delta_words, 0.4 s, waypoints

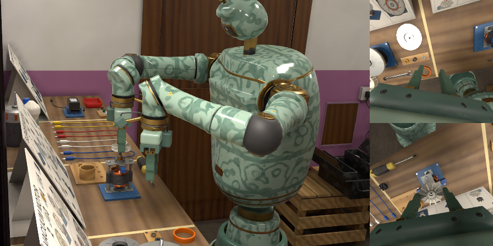R -154 524 1435, 0 100 0, 15 0 -99, 56. L -49 512 1207, 0 100 0, 11 0 99, 39. Base. Camera 682, 2 30 96, 100 -7 0

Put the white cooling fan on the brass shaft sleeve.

R left 2 down 4 away 1 tipaway 0 close 5 L tipaway 0 B500500500
